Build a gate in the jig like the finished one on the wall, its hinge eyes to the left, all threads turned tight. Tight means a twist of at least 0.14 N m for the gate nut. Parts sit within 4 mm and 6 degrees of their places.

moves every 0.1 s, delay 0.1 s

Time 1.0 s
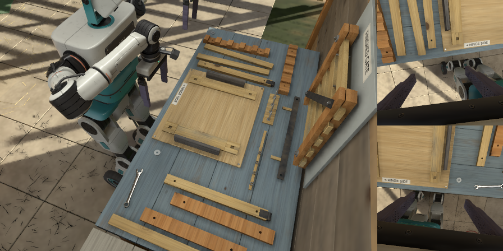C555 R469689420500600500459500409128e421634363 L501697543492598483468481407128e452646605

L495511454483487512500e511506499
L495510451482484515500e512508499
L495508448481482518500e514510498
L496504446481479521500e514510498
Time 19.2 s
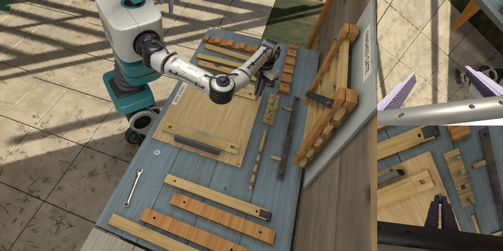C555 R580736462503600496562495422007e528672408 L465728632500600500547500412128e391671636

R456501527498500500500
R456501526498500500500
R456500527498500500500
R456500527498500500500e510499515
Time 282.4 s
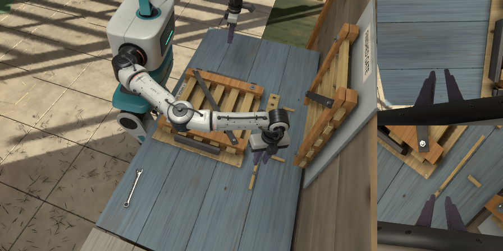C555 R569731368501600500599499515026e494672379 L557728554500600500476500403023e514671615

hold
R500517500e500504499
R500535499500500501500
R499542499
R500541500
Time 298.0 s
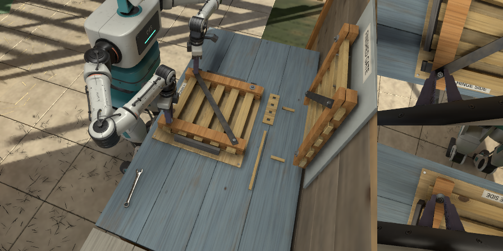C555 R478737425500600500510500599021e432677367 L509738504500600500513500401021e532675576

R500500500500452500500 L500500500500452500500e500500500
R500500500500470500500 L500500500499470500500
R500500500500489500500 L500500500499489500500
hold
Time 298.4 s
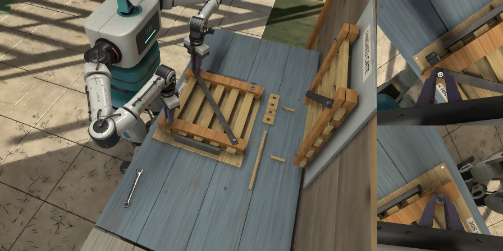C555 R478737425500600500447500585021e432678367 L509738504500600500571500429021e532676576

hold
R500500500500501500479 L500500500500501500479
hold
hold
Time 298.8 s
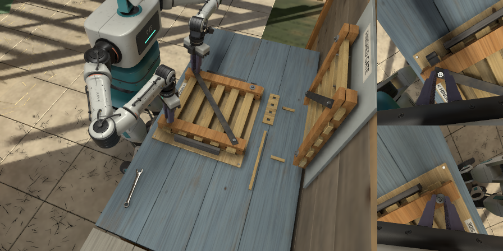C555 R478737425500600500446500584021e432678367 L509738504500600499572499430021e532676576

hold
hold
hold
R500500500500504500500 L500500500500504500500
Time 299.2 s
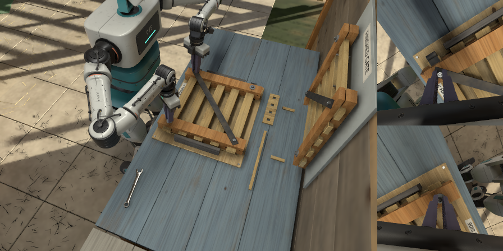C555 R478737425500600500446500584012e432678367 L509738504500600499572499430012e532676576

R500500500500522500500 L500500500500522500500
R500500500500542500500 L500500500500542500500
R500500500501551500500e499497500 L500500500500551500500e500497500
R500501500500552500500 L500500500500552500500
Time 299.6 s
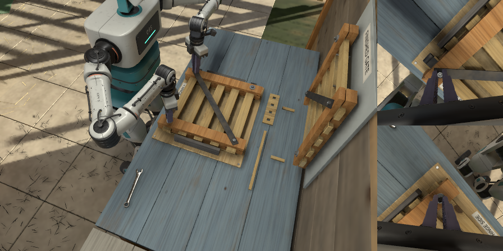C555 R478737425500600500477500597012e432678367 L509738504500600500544500410012e532676576

R500501500500552500500 L500500500500552500500
R500500500500552500500 L500500500500552500500
R500500500500553500500 L499500499500552499500
R500501500500553500500 L499500499500553500500e501497500
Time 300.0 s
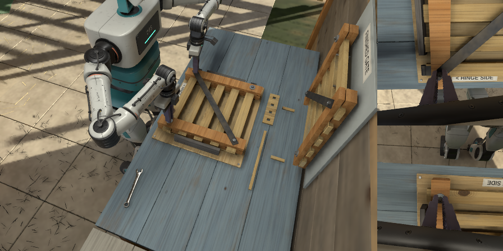C555 R478737425500600500554500584012e432678367 L509738504500600500467500406012e532676576

R500501500500552500500e500498500 L499500500500553500500
R500501500500552500500 L500500500500552500500
R500501500500552500500 L500500500500552500500
R500501500500552500500 L499500500500552501500
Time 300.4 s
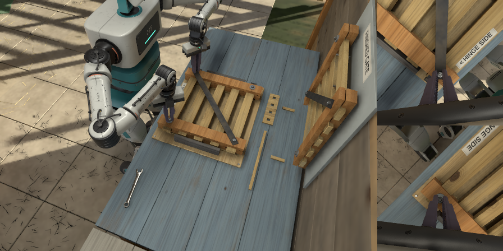C555 R478737425500600500598500519012e432678366 L509738504501600500409501459012e532674576

R500501500500553500500 L499500500500553501500
R500501500500553500500 L499500500500553500500e500497501
R500501499500552500500 L499500500500552500500
R500501499500552500500 L499500500500552500500
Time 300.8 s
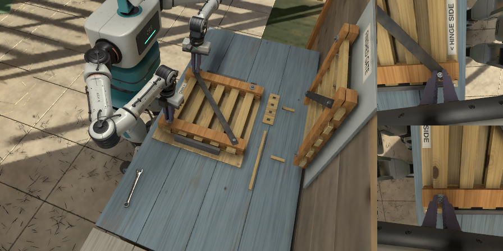C555 R478737425500600500582500442012e432678367 L509738504501600500407501537012e532674576

R500501500499553500500 L500500500500553500500
R499501500499553500500e500498499 L500500500501553500500
R499501500500552500500 L500500500501552500500
R500501499500552500500 L500500500500552500500
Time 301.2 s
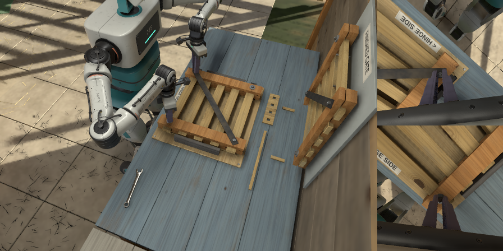C555 R478737425500600500515500401012e432678367 L509738504501600500463501593012e532674576

R500501499500552500500 L499500500500552501500e500497502
R500501500500552500500 L499500500500552500500
R499501500500553500500 L499500500500553500500
R499501500500553500500 L500500500500553500500
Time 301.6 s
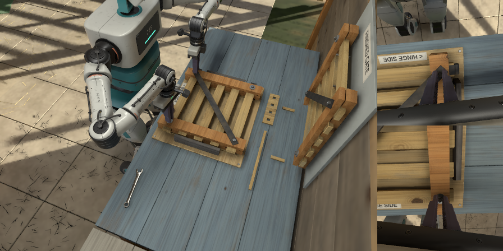C555 R478738425500600500440500420012e432679367 L509738504501600499541500591012e532674576

R500501500500552500500e499499499 L500500500501552501500
R500501500501548501500 L500500500501549500500
R500501500501530501500 L499500500500530500500
R499501500500511500500 L499500500500510500500
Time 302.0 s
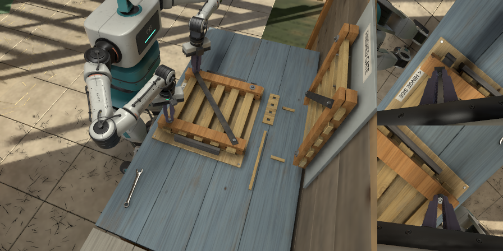C555 R478738425500600500401500486012e432679367 L509738504501600500593500536012e532674576

hold
hold
R500501500500499501510 L500500500500500501510
R500501500500499501509 L500500500500500501509
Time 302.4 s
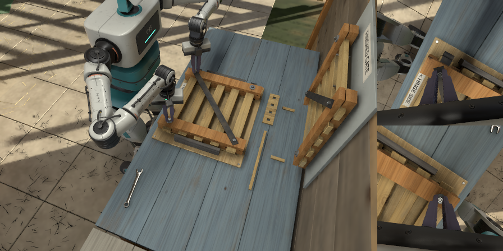C555 R478738425500600500400500496012e431679367 L509738504501600500596499527012e532674576

hold
hold
hold
hold
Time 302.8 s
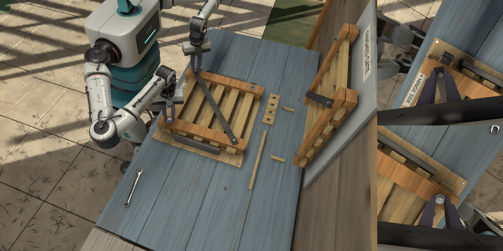C555 R478738425500600500400500496021e432679367 L509738504500600500596500527021e532674576

R500499500500496500500 L500500500500496500500
R500499500500478500500 L500500500500478500500
R500500500500458500500 L500500500500458500500
R500500500500449500500 L500500500500449500500e500497500
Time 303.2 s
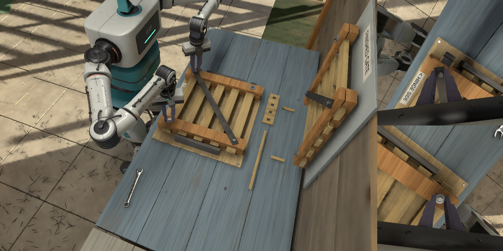C555 R478738425499600500402499481021e432679367 L509738504500600500591500541021e532674576

R500500500500448500500 L500500500500448500500
R500500500500448500500 L500500500500448500500
R500501500500447500500 L500501500500447500500
R500500500500447500500 L500500500500447500500
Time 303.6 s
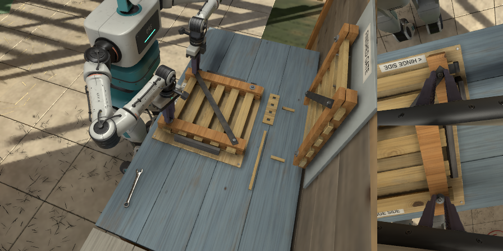C555 R478738425500600500444500417021e432679367 L509738504500600500535500594021e532674576

R499500500500448500500 L500500500500448500500
R499500500500448500500e500496499 L500500500500448500500e500498501
R500500500500447500500 L500500500500448500500
R501499500500447500500 L500499500500448500500
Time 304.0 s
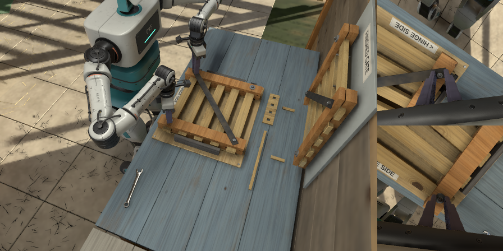C555 R478738425500600500522500402021e431679367 L509738504500600500457500590021e532674576

R501500500500448500500 L500500500500448500500
R500500500500448500500 L500500500500447501500
R500500500500448500500 L500500500500447501500
R500500500500448500500e500497500 L500500500500448500500e501498501
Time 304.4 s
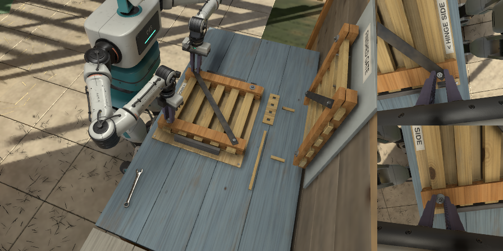C555 R478738425500600500586500448021e432679367 L509738504500600500405500531021e532675576

R500500500500447500500 L500500500500448500500
R500500499500447500500 L500500500500448500500
R499500500500448500500 L500500500500447500500
R500500500500448499500 L500500500500447501500
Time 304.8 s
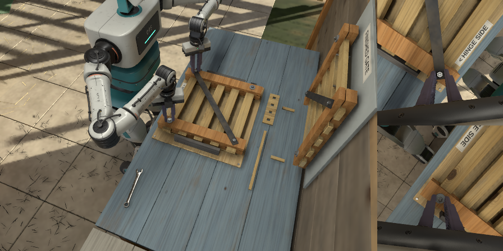C555 R478738425499600500597501526021e432678367 L509738504500600500412500453021e532675576

R500500500500448499500 L500501500500448501500e500499502
R500500500500448500500 L500501500500448500500
R500500500500447500500e502496501 L500500500500448500500
R500500500500447500500 L500500500500448500500
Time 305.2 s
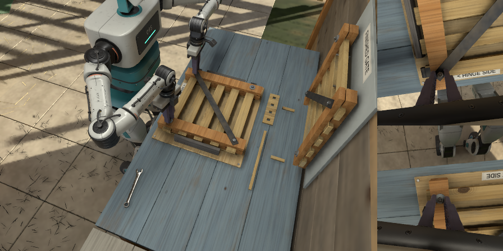C555 R478738425500600500549500587021e432678367 L509738504500600500473500404021e532675576

R500500500500448500500 L500500500500447500500
R500500500500448500500 L499500500500447500500
R500500500500451500500 L500500500500451500500e500499500
R500500500500470500500 L500500500499470500500
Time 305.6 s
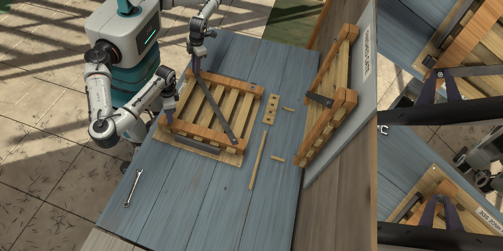C555 R478738425500600500470500596021e432678367 L509738504500600500551500414021e532676576

R500500500500490500500
L500500500500499500500
R500500500
R500500500500500500479 L500500500500500500479
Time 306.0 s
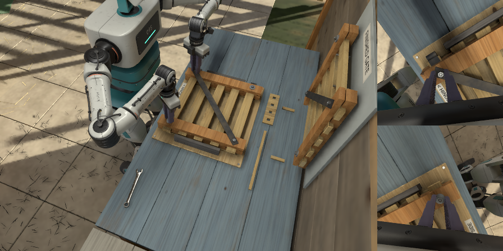C555 R478738425500600500446500584021e432677367 L509738504500600500572499430021e532676576

L500500500
hold
hold
hold
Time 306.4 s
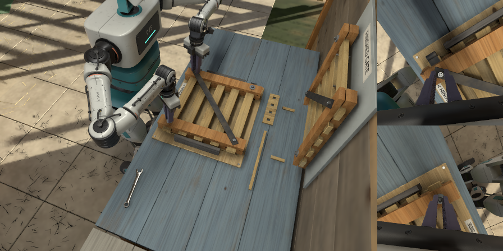C555 R478738425500600500446500584012e432677367 L509738504500600500572499430021e532676576

hold
R500500500500504500500 L500500500500504500500
R500500500500523500500 L500500500500523500500
R500500500500542500500 L500500500500542500500
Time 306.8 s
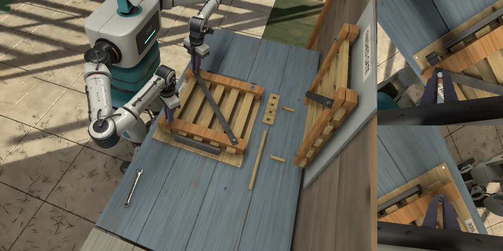C555 R478738425500600500448500585012e432677367 L509738504500600500570500429012e532676576

R500500500500550500500 L500500500500550500500
R500500500500552500500e500498500 L500500500500552500500
R500500500500553500500 L500500500500553500500
R500500500500553499500 L500500500500553500500e500497499
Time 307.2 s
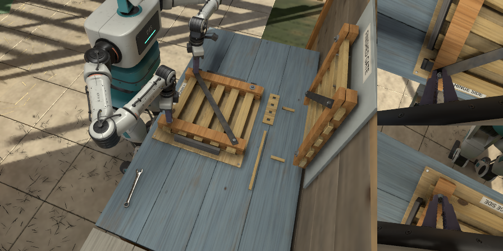C555 R478738425499600500516500599012e432678367 L509738504500600500506500400012e532676576

R500500500500552500500 L500500500500552500500
R500501500500552500500 L499500500500552500500
R500501499500553500500 L499500500500552500500
R500500499500553500500 L499500499500553500500e501497501
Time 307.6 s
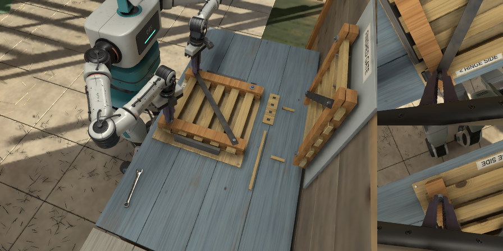C555 R478738425500600500583500556012e431678367 L509738504500600500432500426012e532676576

R500500499500552500500e500497500 L499500499500553500500
R500501499499552500500 L499500500500552500500
R500501500499552500500 L499500500500552501500
R499501499500553501500 L499500500500552501500
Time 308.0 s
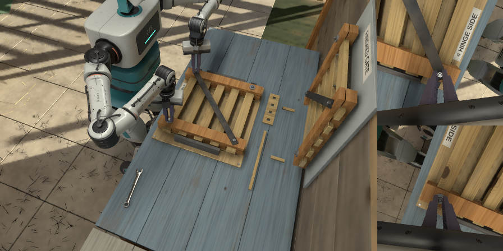C555 R478738425500600500598500479012e431678366 L509738504501600500400501498012e532674576

R499501499500553501500 L500500500500553500500
R499501499500552500500 L499500500500553500500
R499501500500552500500 L499500500500552500500
R499501500500553501500e500498499 L499500500501552500500
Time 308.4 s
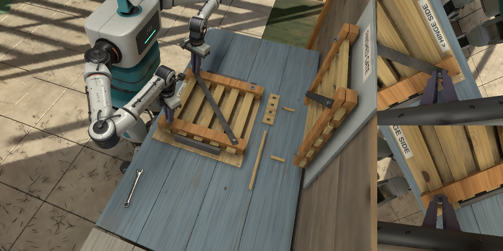C555 R478738425500600500561500421012e431679367 L509738504501600499423501563012e532675576

R499501500500552501500 L499500500501552500500
R499501500500552501500 L500500500500553501500
R499501500500552501500 L500500500500553501500e500496503
R499501500500552501500e501501500 L499500500500552500500
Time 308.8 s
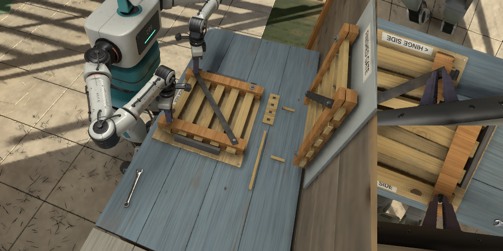C555 R478738425500600500475500403012e431679367 L509738504501600500502500600012e532675576

R499501500500553500500 L499500501500552500500
R499501500500553500500 L500500500500553500500
R499501500501552500500 L500500500501552500500
R500501500501548500500 L500500500501548500500
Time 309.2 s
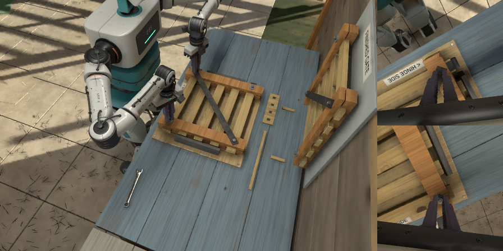C555 R478738425500600499413500451012e432679367 L509738504500600499574500568012e532673576

R500501500500530501500 L499500500500530500500
R500501501500511501500 L500500501500511500500
hold
hold
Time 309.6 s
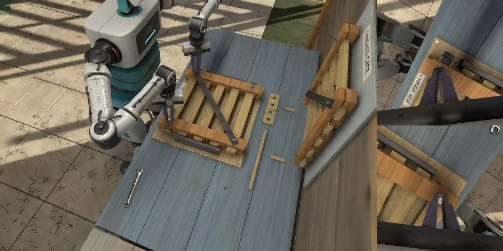C555 R478738425500600500400500496012e432680367 L509738504500600499596500527012e532674576

R500501500500499500510 L500500500501499500510
R500501500500499500509 L500500500500500500509
L500500500500500500500
hold
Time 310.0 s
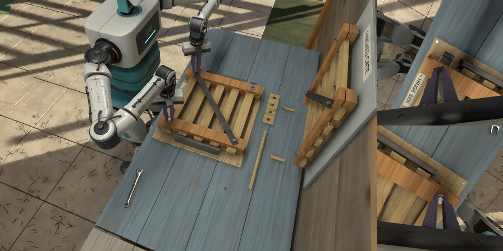C555 R478738425500600500400500496012e432680367 L509738504500600499596500527016e532674576

hold
hold
R500499501500496500500 L500500500500496500500
R500499501500477500500e500496499 L500500500500478500500
